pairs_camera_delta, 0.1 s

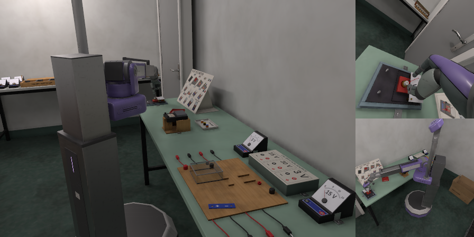R -193 -213 2352, 4 95 31, 7 -31 95, 9, tips 15 28 122, 15 67 123, 7 36 87, -9 31 78, -18 32 70. Base. Camera 606, -4 -95 -31

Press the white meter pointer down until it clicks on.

grip=+3 thumb thumb_x=+37 thumb_y=+24 thumb_z=-8 index index_x=+2 index_y=+37 index_z=-6 middle middle_x=-2 middle_y=+26 middle_z=+25 ring ring_x=-2 ring_y=+13 ring_z=+18 little little_x=-2 little_y=+5 little_z=+9 | base forward=+0 left=+0 turn_left=+0.0
